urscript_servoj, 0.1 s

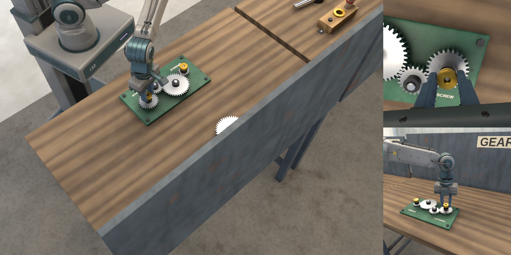R joints -44 65 -89 119 69 78 109, 471 -103 68, 0 1 -100, -2 -100 -1, 29. Torso joints 505. Camera 1015 -685 1132, -27 44 -85, 85 53 0
servoj([-0.7713, 1.1345, -1.5538, 2.0830, 1.1975, 1.3574, 1.8945])
rq_move(189)
set_torso([0.505])

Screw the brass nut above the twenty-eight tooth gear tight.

servoj([-0.7684, 1.2068, -1.5958, 2.0793, 1.2373, 1.4288, 2.3859])
rq_move(161)
